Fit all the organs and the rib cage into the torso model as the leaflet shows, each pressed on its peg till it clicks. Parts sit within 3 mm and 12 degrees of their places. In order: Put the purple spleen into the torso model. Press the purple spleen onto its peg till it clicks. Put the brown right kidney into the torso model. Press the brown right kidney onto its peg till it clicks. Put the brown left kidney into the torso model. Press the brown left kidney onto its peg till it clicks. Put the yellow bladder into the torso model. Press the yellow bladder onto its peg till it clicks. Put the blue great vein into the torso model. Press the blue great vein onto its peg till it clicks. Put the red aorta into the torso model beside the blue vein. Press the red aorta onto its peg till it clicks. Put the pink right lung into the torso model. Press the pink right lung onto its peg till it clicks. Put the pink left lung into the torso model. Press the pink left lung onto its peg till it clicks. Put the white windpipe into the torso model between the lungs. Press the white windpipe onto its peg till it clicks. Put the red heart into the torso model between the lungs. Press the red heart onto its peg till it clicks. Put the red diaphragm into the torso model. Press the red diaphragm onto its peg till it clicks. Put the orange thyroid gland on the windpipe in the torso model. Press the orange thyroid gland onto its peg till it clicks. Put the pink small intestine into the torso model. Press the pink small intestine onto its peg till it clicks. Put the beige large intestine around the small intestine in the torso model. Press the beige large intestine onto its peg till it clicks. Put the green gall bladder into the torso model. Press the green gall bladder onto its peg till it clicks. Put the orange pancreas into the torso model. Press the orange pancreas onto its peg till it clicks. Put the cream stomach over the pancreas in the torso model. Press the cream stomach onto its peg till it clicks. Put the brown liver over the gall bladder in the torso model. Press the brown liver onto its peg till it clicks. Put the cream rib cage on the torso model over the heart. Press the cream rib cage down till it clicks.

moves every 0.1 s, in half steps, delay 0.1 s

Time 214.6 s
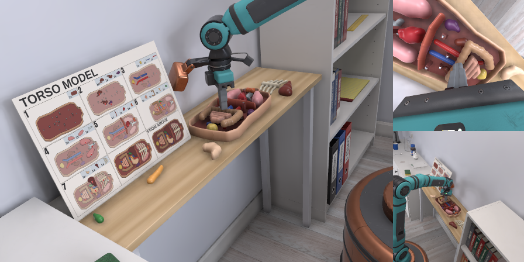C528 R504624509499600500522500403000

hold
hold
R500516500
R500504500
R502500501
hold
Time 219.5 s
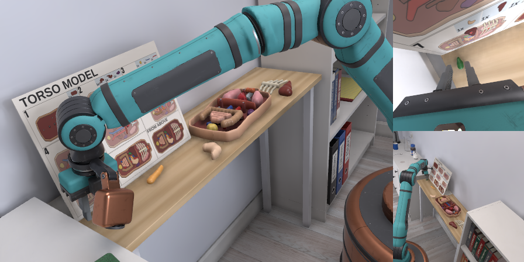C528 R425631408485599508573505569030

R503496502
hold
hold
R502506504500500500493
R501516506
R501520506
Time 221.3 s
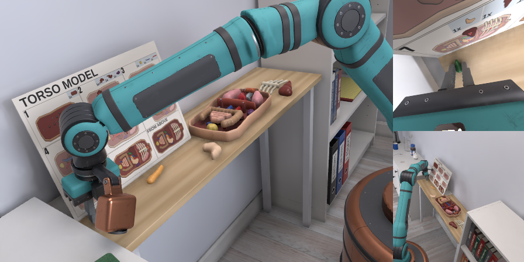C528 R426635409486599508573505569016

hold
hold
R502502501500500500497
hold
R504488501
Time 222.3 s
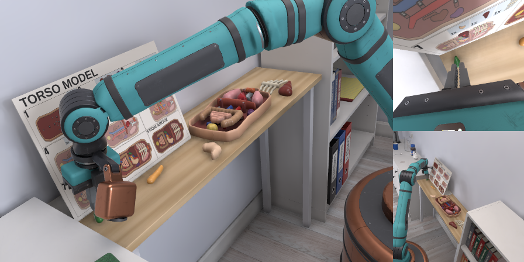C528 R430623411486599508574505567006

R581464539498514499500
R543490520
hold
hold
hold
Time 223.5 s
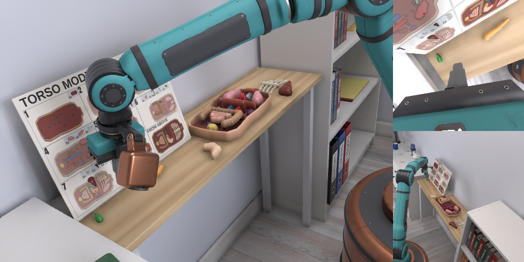C528 R442617417487599508579505561000

R437492474498504506500
R417512464497506508510
R423544466
R447566477498504506531
R476566492
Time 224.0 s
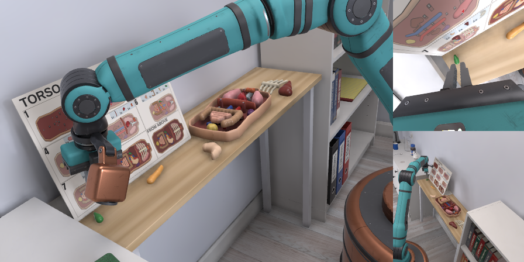C528 R427621411484598507581509558021

R491550498
R500530500
R502520501
hold
R502502501
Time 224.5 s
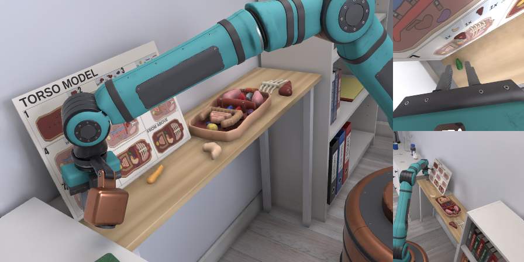C528 R425631410482598507581511558031

hold
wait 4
R502508501500500500492
R500518500500498500500
R500522500
R502514501
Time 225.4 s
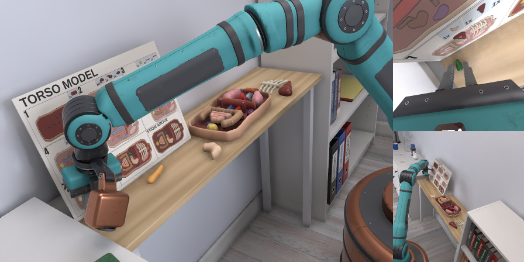C528 R425632410482598507581511558023

R503506500
hold
hold
hold
hold
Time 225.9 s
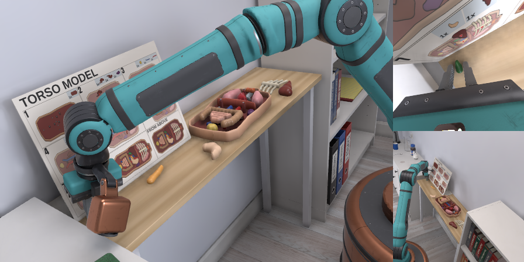C528 R425635409482598507581510558023

R503496502500500500497
R503496502500500500496
R502496501500500500497
hold
R502496501500500500497
hold
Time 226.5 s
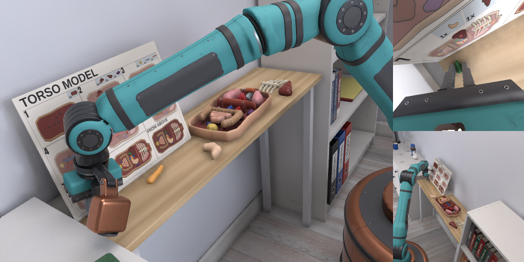C528 R425635410482598507581510558016

hold
hold
R502484501
R503462502
R518432509499504502500
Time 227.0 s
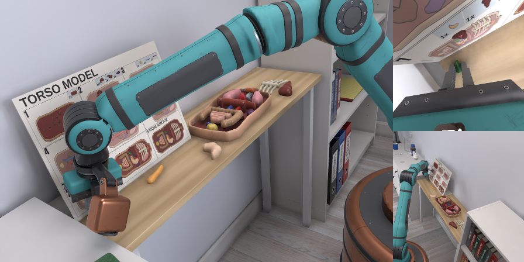C528 R425634410483598507581510558016

R546404523498508499500
R581402539498514499500
R613426557497518498500
R636462566497522498500
R646484572497524498500
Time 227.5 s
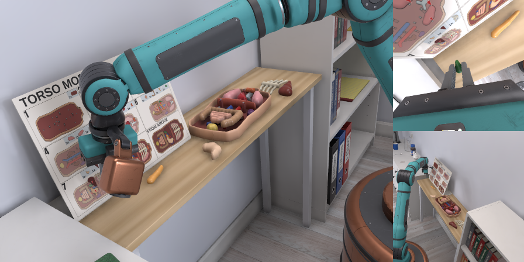C528 R443617418484598507586511550016

R648494576497526498500
R649496579497528498500
R644498585498534496500
R641498593498540496500
R630498603498550496500
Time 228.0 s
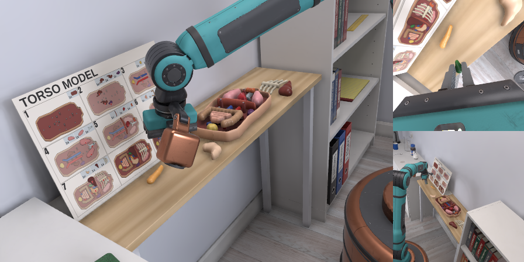C528 R471616434487599508594510531016

R623498615498558496500
R615496623498566496500
R606498632499574494500
R599496637501578496500
R595498639501580496500
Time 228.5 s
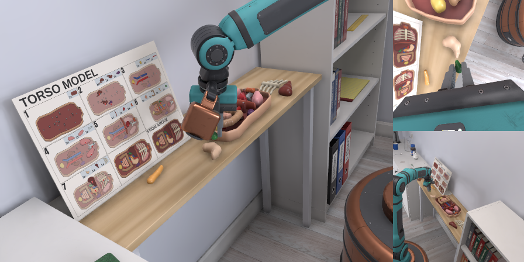C528 R499617462495599511597507478016

R594496640504580498500
R593496642504582498500
R585496646507580498500
R570498652508580499500
R531496650510568497500
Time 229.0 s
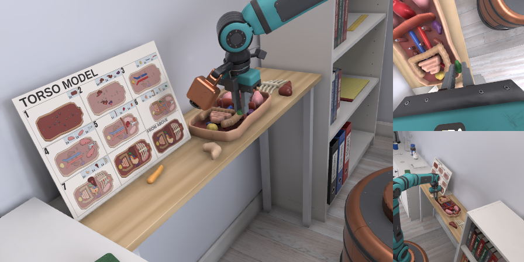C528 R517617490504599513571507430016

R477498641508552499500
R428502624506532499500
R399512599506516499500
R405520571
R427530545
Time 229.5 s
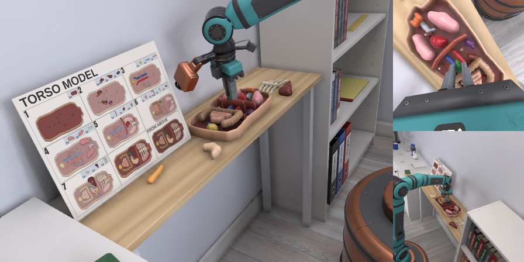C528 R509618517509598515546509412016

R458530526
R480526513
R492516504
hold
hold
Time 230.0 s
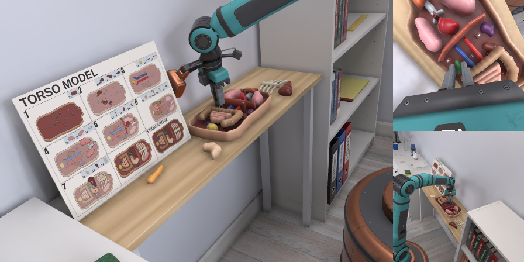C528 R501624522509598516546510412016

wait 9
R501498498
hold
hold
R500502500500498500500
R500504500500494500500
R500506500
R501508498
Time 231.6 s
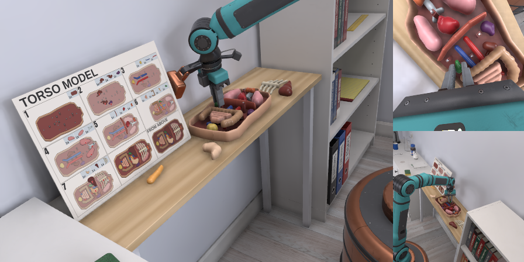C528 R501625522509598517547510413016

R501508498
R501510498
R502506501
R503506500
hold
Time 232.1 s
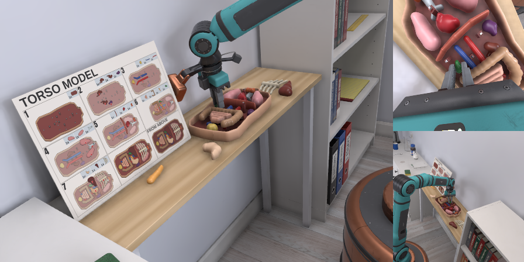C528 R500627522509598517549510413016

hold
hold
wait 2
R501502498498500499511
hold
hold
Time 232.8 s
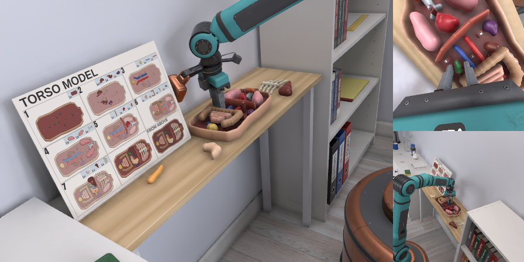C528 R500627522509598516549510413027

hold
R503492500498500503500
R502484501490500507500
R502478501481500511500
R502478501473500515500
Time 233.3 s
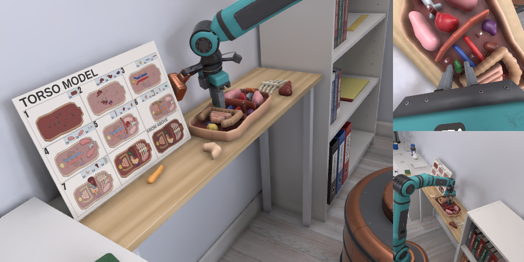C528 R500626522507599513549508413027

R500484500475500513500
hold
hold
R501498498499500502500
hold
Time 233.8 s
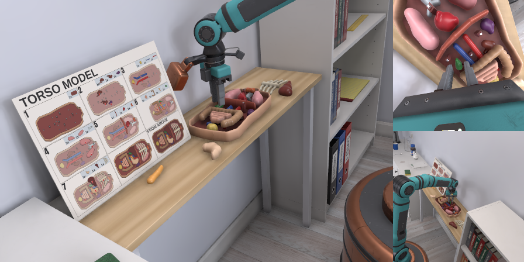C528 R500624522500600500548500412027

R503496500500500500473
hold
hold
hold
R501500498
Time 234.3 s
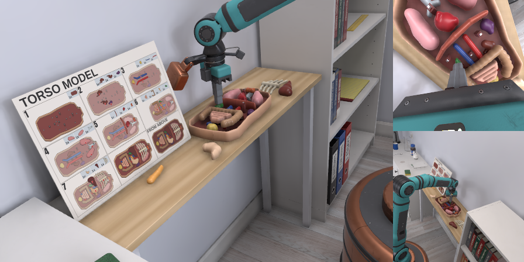C528 R500624522500600500548500412000

R501504498
R501512498
R503520500
R503524500
R503530500
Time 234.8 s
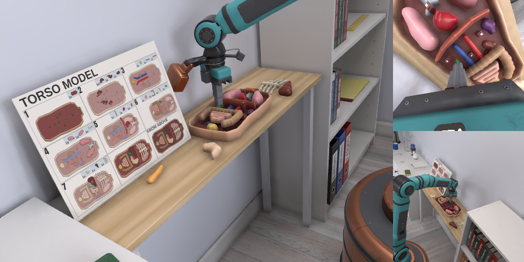C528 R500625522500600500548500412000

R503534500
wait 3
R503518500500500500500
R503504500
R503502500
hold
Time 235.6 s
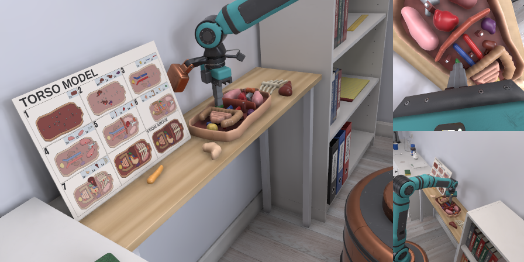C528 R500625522499600500548501413000

hold
R509480495
R521462489
R558452467
R588460441500498500500
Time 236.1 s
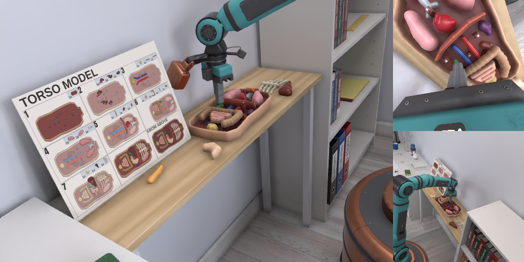C528 R504621520500600500548501412000

R580476403502488501500
R543488372504476501510
R491498354507466498500
R454500353508462496516
R427500356508462496500
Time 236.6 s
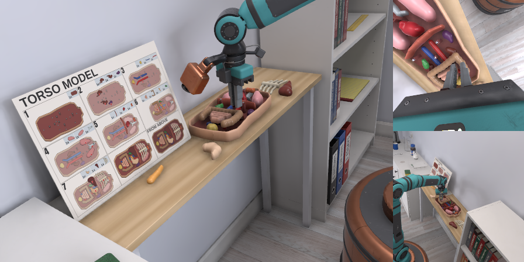C528 R510618494500600504563504422016

R415498361507462498507
R404496366504464498500
R394498376504466498508
R381498386504472498500
R370500397504476498500
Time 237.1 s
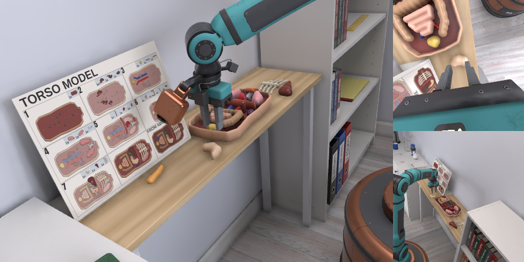C528 R492618468500600509580505440031

R363500410502482497500
R360506420501484498500
R370526433501488498500
R390546443502490501500
R427558464
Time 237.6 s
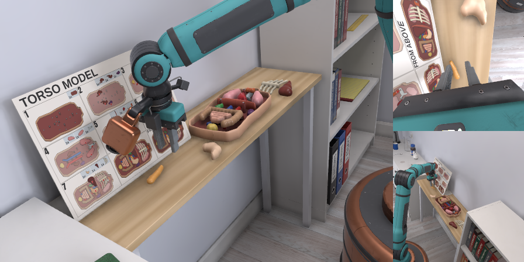C528 R460622448501599512587505452031

R459554481499496502500
R486538495499498502500
R496524499
R500512500
hold
